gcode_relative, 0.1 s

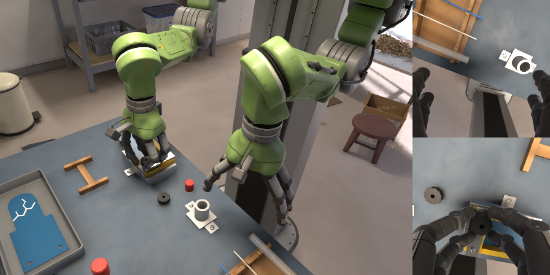R 393 -60 886, 0 0 -100, 12 -99 0, 15, tips 19 -15 147, 18 16 146, -18 15 147, -18 -16 147. L 360 198 943, 0 0 -100, 23 -97 0, 126, tips 18 74 147, 18 -74 147, -18 -74 147, -18 74 147. Base. Camera 705 375 1377, -60 -50 -62, -67 74 5

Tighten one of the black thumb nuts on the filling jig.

T1 G91 G1 X0.0 Y0.0 Z0.0 A0.0 B0.0 C0.0 S9.1
T1 M100 (thumb) 0.1 4.7 0.0
T1 M100 (index) 0.0 -4.4 0.1
T1 M100 (middle) 0.0 -4.8 0.0
T1 M100 (ring) 0.0 5.0 0.2
